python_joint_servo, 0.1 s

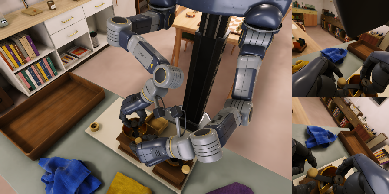R joints 0 99 -97 64 68 -106 117, 572 -42 975, 0 0 -100, 53 -85 0, 21, tips 16 28 124, 24 64 125, 7 63 126, -10 43 56, -22 42 51. L joints 10 59 -22 55 69 -81 4, 620 15 972, -35 -66 -67, -89 46 1, 16, tips 15 -25 125, 16 -69 126, 6 -43 74, -10 -40 66, -21 -39 59. Torso joints 528. Base. Camera 855 217 1515, -56 -40 -73, -55 84 -4
right.servo_j([-0.001, 1.731, -1.691, 1.109, 1.195, -1.856, 2.042])
right.gripper.move(0.021)
right.move_thumb(0.016, 0.028, 0.124)
right.move_index(0.024, 0.064, 0.125)
right.move_middle(0.007, 0.063, 0.126)
right.move_ring(-0.010, 0.043, 0.056)
right.move_little(-0.022, 0.042, 0.051)
left.servo_j([0.174, 1.030, -0.377, 0.961, 1.212, -1.409, 0.067])
left.gripper.move(0.016)
left.move_thumb(0.015, -0.025, 0.125)
left.move_index(0.016, -0.069, 0.126)
left.move_middle(0.006, -0.043, 0.074)
left.move_ring(-0.010, -0.040, 0.066)
left.move_little(-0.021, -0.039, 0.059)
torso.move(0.528)
base.move(0.000, 0.000, 0.000)

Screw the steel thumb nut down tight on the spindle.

right.servo_j([0.142, 1.750, -1.669, 1.325, 1.138, -1.668, 1.794])
right.gripper.move(0.028)
right.move_thumb(0.016, 0.024, 0.124)
right.move_index(0.024, 0.068, 0.125)
right.move_middle(0.007, 0.068, 0.126)
right.move_ring(-0.011, 0.043, 0.056)
left.servo_j([0.173, 1.030, -0.377, 0.961, 1.212, -1.409, 0.068])
left.gripper.move(0.015)
left.move_index(0.015, -0.068, 0.126)
left.move_ring(-0.010, -0.041, 0.066)
left.move_little(-0.021, -0.040, 0.059)
